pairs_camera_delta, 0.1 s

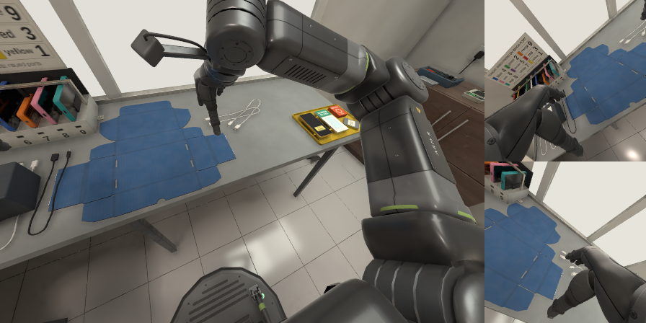R -81 -114 392, -9 61 79, -40 -75 53, 96, tips 15 -12 123, 21 106 124, 4 106 125, -13 107 122, -28 104 102. L -350 21 209, -9 61 79, 40 75 -53, 96, tips 15 12 123, 21 -106 124, 4 -106 125, -13 -107 122, -28 -104 102. Base. Head -24 40. Camera 446, 10 -61 -79

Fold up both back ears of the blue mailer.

R: position x=+0 y=+0 z=+0 | L: position x=+0 y=+0 z=+0 index index_x=-1 index_y=+0 index_z=+0 middle middle_x=+0 middle_y=+8 middle_z=+0 ring ring_x=+0 ring_y=+4 ring_z=+0 | base forward=+0 left=+0 turn_left=+0.0
